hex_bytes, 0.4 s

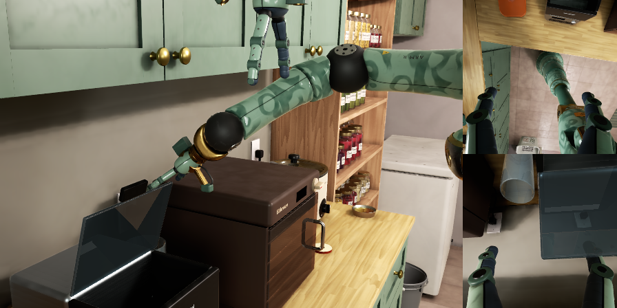R -124 263 843, -66 65 37, -49 0 -87, 83, tips 0 -50 96, 0 49 97. L 41 32 500, 0 100 0, 41 0 91, 83, tips 0 50 96, 0 -49 97. Camera 638, 0 24 97, 100 -1 0

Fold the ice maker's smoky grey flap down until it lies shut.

B408056DA8039E68020008008008008008008007FD8047FF800800800000800800800800800800
